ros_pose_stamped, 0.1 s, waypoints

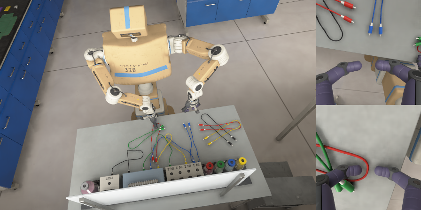R 306 47 -1, 0 14 -99, -100 0 0, 20, tips 0 -19 130, 0 18 130. L 337 295 171, -13 -3 -99, 24 -97 0, 21, tips 0 19 130, 0 -19 131. Base. Camera 1030 91 1312, -56 -1 -83, 12 99 -9
right_pose: {position: {x: 0.3059, y: 0.0474, z: -0.0012}, orientation: {x: -0.706, y: 0.705, z: 0.050, w: 0.048}}
right_gripper: {position: 0.0203}
right_thumb: {thumb_x: 0.0000, thumb_y: -0.0190, thumb_z: 0.1299}
right_index: {index_x: 0.0000, index_y: 0.0179, index_z: 0.1305}
left_pose: {position: {x: 0.3371, y: 0.2954, z: 0.1711}, orientation: {x: 0.990, y: 0.120, z: -0.067, w: 0.009}}
left_gripper: {position: 0.0214}
left_thumb: {thumb_x: 0.0000, thumb_y: 0.0194, thumb_z: 0.1302}
left_index: {index_x: 0.0000, index_y: -0.0186, index_z: 0.1306}
base: {forward: 0.0000, left: 0.0000, turn_left: 0.000}

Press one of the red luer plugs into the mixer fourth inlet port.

right_pose: {position: {x: 0.3062, y: 0.0472, z: -0.0015}, orientation: {x: -0.702, y: 0.709, z: 0.051, w: 0.050}}
right_gripper: {position: 0.0120}
right_thumb: {thumb_x: 0.0000, thumb_y: -0.0148, thumb_z: 0.1299}
right_index: {index_x: 0.0000, index_y: 0.0135, index_z: 0.1305}
left_pose: {position: {x: 0.3369, y: 0.2951, z: 0.1713}, orientation: {x: 0.990, y: 0.120, z: -0.067, w: 0.009}}
left_gripper: {position: 0.0216}
left_thumb: {thumb_x: 0.0000, thumb_y: 0.0196, thumb_z: 0.1303}
left_index: {index_x: 0.0000, index_y: -0.0189, index_z: 0.1308}
base: {forward: -0.0002, left: -0.0004, turn_left: -0.001}
